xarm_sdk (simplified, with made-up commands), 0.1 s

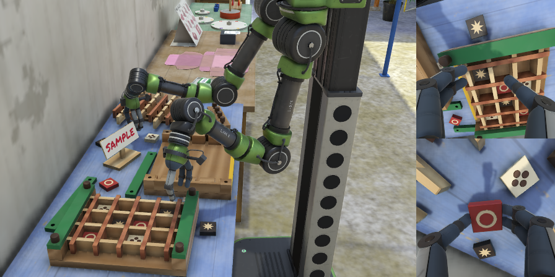R 637 -232 57, 0 1 -100, -56 83 1, 43, tips 0 -29 144, 12 31 146, -12 31 146. L 439 391 154, 0 0 -100, 43 90 0, 59, tips 0 39 145, 12 -38 146, -12 -38 146. Base. Camera 410 1507 914, -5 -88 -47, -100 5 1
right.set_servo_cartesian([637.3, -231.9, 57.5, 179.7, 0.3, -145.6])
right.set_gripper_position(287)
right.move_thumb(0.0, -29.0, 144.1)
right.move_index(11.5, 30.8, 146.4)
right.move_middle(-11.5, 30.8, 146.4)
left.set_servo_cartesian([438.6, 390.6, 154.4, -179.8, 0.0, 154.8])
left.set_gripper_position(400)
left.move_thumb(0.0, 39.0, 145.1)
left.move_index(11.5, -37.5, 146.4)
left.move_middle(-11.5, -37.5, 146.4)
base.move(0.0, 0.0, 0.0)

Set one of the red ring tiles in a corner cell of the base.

right.set_servo_cartesian([589.4, -196.0, 91.8, 179.5, 0.0, -134.2])
right.set_gripper_position(189)
right.move_thumb(0.0, 2.5, 130.9)
right.move_index(11.5, 2.7, 137.4)
right.move_middle(-11.5, 2.7, 137.4)
left.set_servo_cartesian([438.2, 390.7, 154.4, -179.7, 0.0, 154.8])
left.move_thumb(0.0, 39.2, 145.2)
left.move_index(11.5, -37.6, 146.5)
left.move_middle(-11.5, -37.6, 146.5)
base.move(-0.1, -0.1, 0.0)
